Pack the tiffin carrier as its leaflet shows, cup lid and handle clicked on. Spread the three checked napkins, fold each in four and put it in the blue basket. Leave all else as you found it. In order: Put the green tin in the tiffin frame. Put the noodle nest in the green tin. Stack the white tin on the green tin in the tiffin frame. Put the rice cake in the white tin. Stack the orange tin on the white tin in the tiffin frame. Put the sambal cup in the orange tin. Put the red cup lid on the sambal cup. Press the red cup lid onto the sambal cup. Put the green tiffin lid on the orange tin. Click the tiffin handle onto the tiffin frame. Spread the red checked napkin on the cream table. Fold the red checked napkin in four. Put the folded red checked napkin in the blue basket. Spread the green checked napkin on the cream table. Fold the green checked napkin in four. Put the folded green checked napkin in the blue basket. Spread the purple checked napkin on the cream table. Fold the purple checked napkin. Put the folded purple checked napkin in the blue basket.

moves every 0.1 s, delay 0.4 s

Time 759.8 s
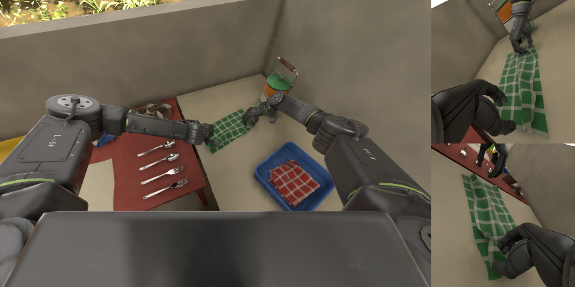C560 R540656373499600500405499530019t513521604i520553605m505554605r492534554l483533549e576582303 L486644343500600500467500406035t512485605i520437606m505437605r491466556l482467550e411567308 E500560

hold
L499499500
hold
hold
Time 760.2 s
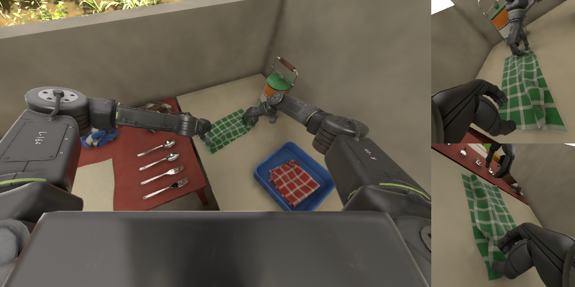C560 R540656373499600500405499530019t513521604i520553605m505554605r492534554l483533549e576582303 L483642347500600500455500411036t512485605i520436606m505437605r491466556l482467550e408562307 E500560

L501501498500497500500
L502502497500493500500
L503503495500488500500
L504504493500485500500
L505504492500482500500
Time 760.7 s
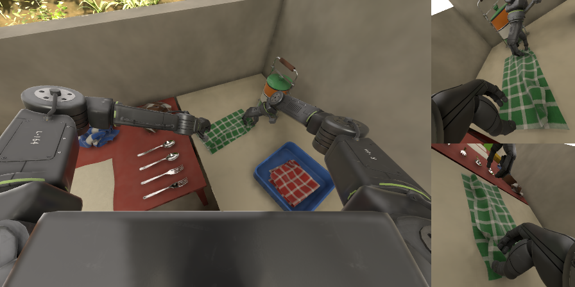C560 R540656373499600500405499530019t513521604i520553605m505554605r492534554l483533549e576582303 L482642347500600500455500411036t512485605i520436606m505437605r491466556l482467550e407562307 E500560

L505505492501481500500e513513503
L505505492501481500500
L504505492500481500500
L505505492500481500500
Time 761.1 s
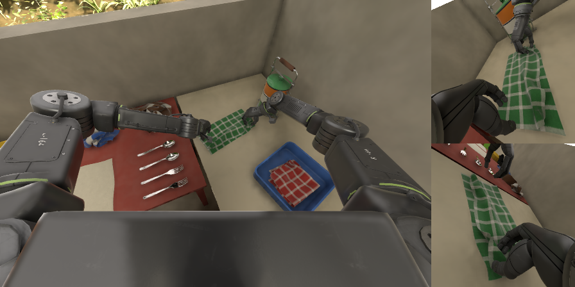C560 R540656373499600500405499530019t513521604i520553605m505554605r492534554l483533549e576582303 L483643345500600500469500405036t512485605i520436606m505437605r491466556l482467550e409566307 E500560

L504505492500481500500
L505505492500481500500e520507505
L505505492500481500500e522499508
L505504492500481500500e525497509
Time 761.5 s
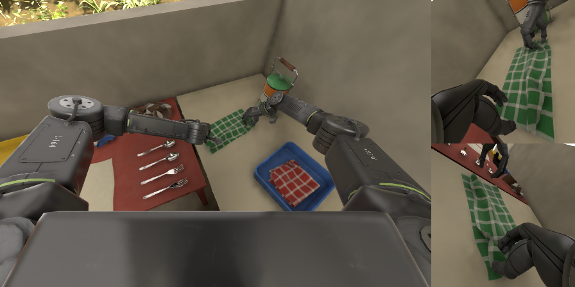C560 R540656373499600500405499530019t513521604i520553605m505554605r492534554l483533549e576581303 L485645343500600500491500400036t512485605i520436606m505437605r491466556l482467550e414570308 E500560

L504505492500482501500e524497508
L503508493500486501500e521499506
L502512495500491501500e517501504
L502516497e515499504
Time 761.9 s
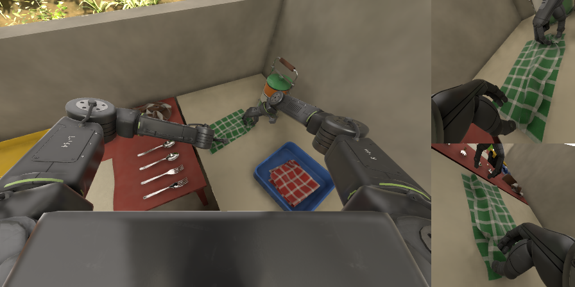C560 R540656373499600500405499530019t513521604i520553605m505554605r492534554l483533549e576582303 L486647340501600500514500401036t512485605i520436606m505437605r491466556l482467550e420572310 E500560

L502517498e515498504
L501515499e512499503
L501511499e507501501
L500507499
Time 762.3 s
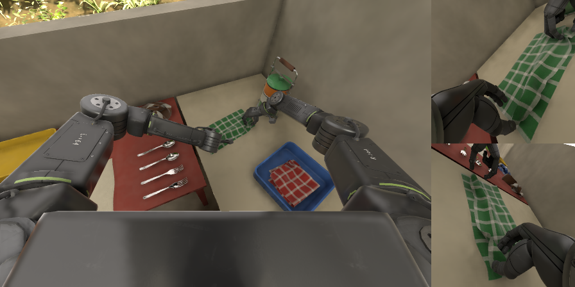C560 R540656373499600500405499530019t513521604i520553605m505554605r492534554l483533549e576582303 L487651339500600500526500404036t512485605i520436606m505437605r491466556l482467550e426572312 E500560

hold
hold
hold
hold
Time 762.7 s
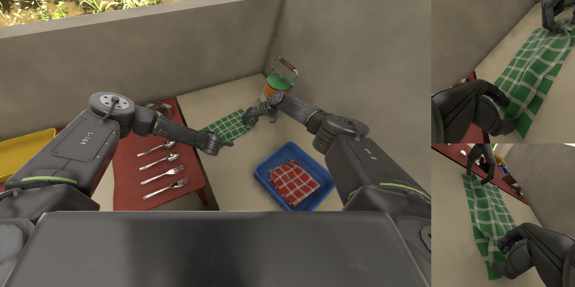C560 R540656373499600500405499530019t513521604i520553605m505554605r492534554l483533549e576581303 L488655338500600500527500404036t512485605i520436606m505437605r491466556l482467550e429572312 E500560

L502500500t500499500i500501500m500501500
L504500502
L506500503
L506499503
L504499502
hold
